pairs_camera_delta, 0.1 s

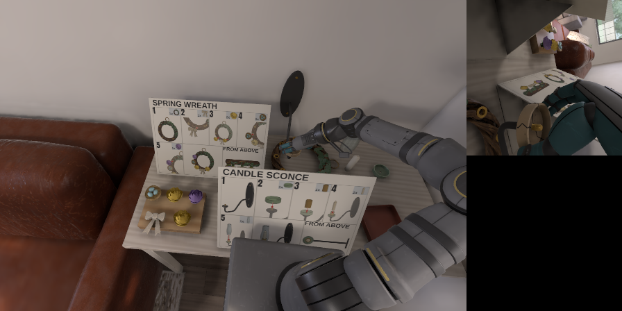R 205 -23 765, -10 17 98, -97 19 -13, 54, tips 13 5 104, 18 72 105, 3 72 106. Base. Camera 777, 0 -58 -82

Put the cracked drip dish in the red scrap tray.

position x=+0 y=+0 z=+0 grip=-15 thumb thumb_x=+0 thumb_y=+12 thumb_z=+0 index index_x=-1 index_y=-9 index_z=+0 middle middle_x=+0 middle_y=-5 middle_z=-1 | base forward=+0 left=+0 turn_left=+0.0
